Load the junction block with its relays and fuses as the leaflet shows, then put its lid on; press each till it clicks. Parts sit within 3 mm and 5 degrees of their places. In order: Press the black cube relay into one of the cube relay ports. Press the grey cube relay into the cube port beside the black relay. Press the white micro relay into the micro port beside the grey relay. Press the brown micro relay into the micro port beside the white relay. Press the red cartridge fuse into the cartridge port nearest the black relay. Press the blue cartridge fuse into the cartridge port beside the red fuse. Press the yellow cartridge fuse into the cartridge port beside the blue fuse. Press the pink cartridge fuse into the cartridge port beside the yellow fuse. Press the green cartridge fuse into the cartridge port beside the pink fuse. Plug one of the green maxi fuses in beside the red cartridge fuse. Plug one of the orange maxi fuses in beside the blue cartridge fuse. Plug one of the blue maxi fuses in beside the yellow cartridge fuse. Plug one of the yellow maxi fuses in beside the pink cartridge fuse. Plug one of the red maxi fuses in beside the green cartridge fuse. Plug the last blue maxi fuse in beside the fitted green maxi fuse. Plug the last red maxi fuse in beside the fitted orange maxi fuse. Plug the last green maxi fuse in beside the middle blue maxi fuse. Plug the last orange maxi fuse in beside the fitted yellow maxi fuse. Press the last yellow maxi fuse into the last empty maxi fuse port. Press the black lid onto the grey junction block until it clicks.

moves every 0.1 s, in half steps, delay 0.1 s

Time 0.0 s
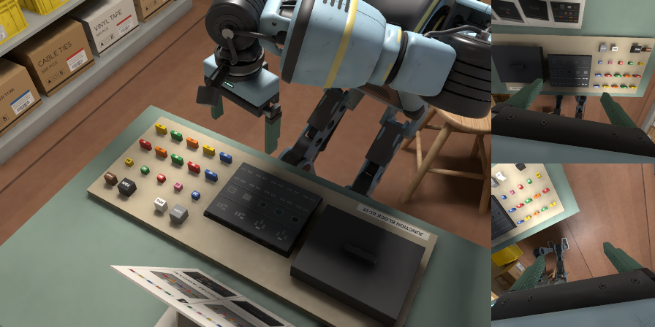C550 R446621481499600500427499569110e457579556 L491633384500600500427500568110e565595370

hold
B500500506
B500500519
B500500531
B500500532
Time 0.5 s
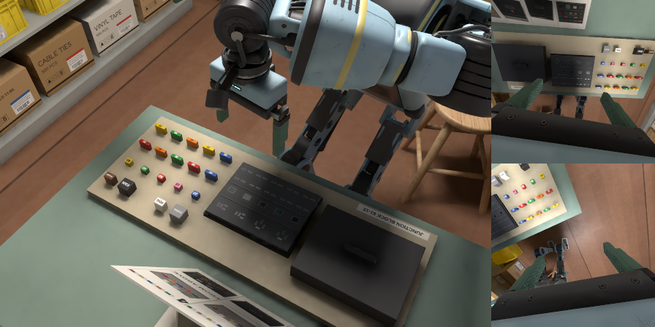C550 R446621474499600500424499565110e454579550 L497633380500600500423500564110e572595370

B500500520
hold
hold
hold
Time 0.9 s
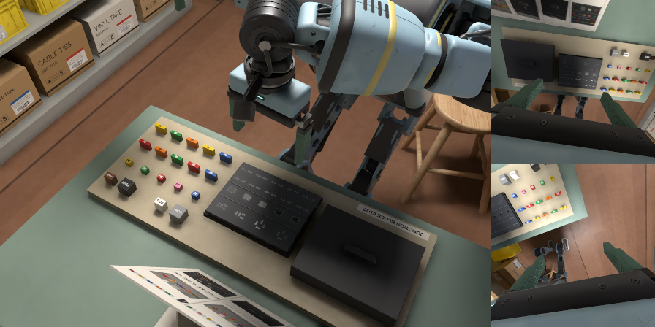C550 R447621470499600500422499562110e452579546 L501633378500600500421500562110e576595370

hold
hold
hold
R496500502
R493498504497502499500
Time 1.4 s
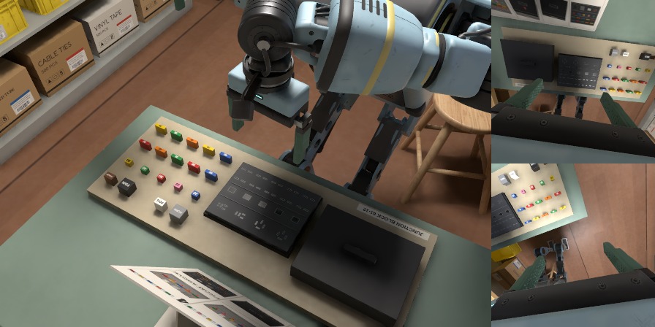C550 R447621470499600500422499562110e452579546 L501633378500600500421500562110e576595370

R486498508495502498500
R479498511493502499500e500512518
R473498512490504498500e501512524
R467498515489504497500e499520528
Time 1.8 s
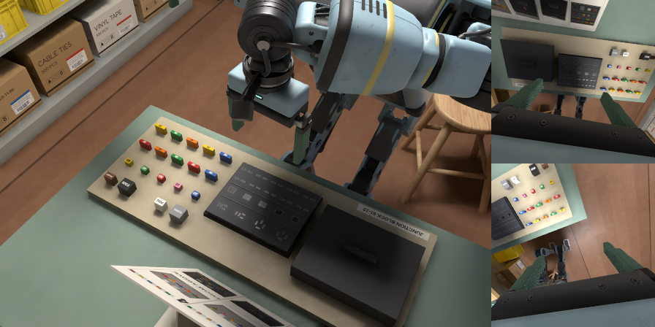C550 R443621472500600494423504564110e452582550 L501633378500600500421500562110e576595370

R461500521486504496500e496528531
R456502523485504497500e495534537
R452504525484504495500e493538538
R451510526483504493500e493544538
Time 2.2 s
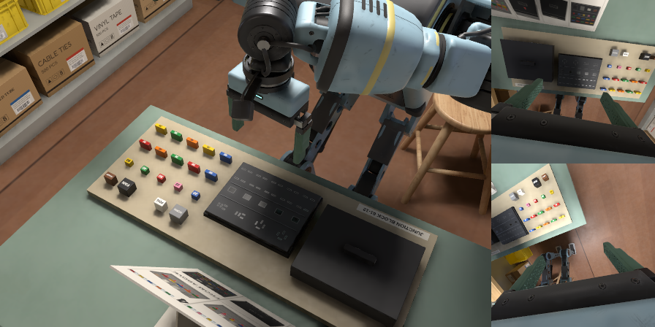C550 R433621477504599483425514565110e451589558 L501633378500600500421500562110e576595370

R448516525481502494500e492550536
R446522526479502495500e489558535
R444528523479500495500e487564532
R446536517478498493500e483570523
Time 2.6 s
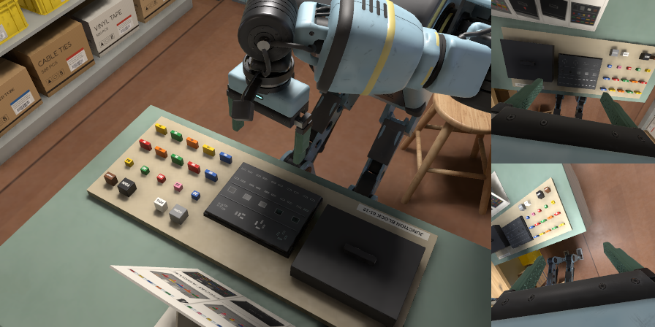C550 R422626483508594468427527562110e448602565 L501633378500600500421500562110e576595370

R449544511478496493500e480576517
R451550501481494494500e477576508
R454556490481490494500e477572499
R461562478481488494500e474576489
